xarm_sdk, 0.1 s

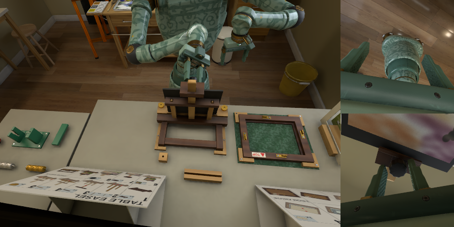R 640 -122 1122, 95 -27 -17, 14 83 -55, 39. L 399 137 964, 0 0 -100, -1 -100 0, 97. Base. Camera 1097 -232 1584, -58 2 -81, 15 99 -8
right.set_servo_cartesian([639.8, -121.7, 1121.8, -107.2, 55.0, -120.0])
right.set_gripper_position(300)
left.set_servo_cartesian([398.7, 137.0, 964.0, 179.9, 0.1, -0.8])
left.set_gripper_position(751)
base.move(0.0, 0.0, 0.0)

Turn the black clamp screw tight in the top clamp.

right.set_servo_cartesian([639.5, -121.4, 1121.3, -101.9, 33.3, -112.2])
right.set_gripper_position(305)
left.set_servo_cartesian([398.4, 137.0, 964.1, 179.9, 0.1, -0.8])
base.move(-0.1, 0.2, 0.0)
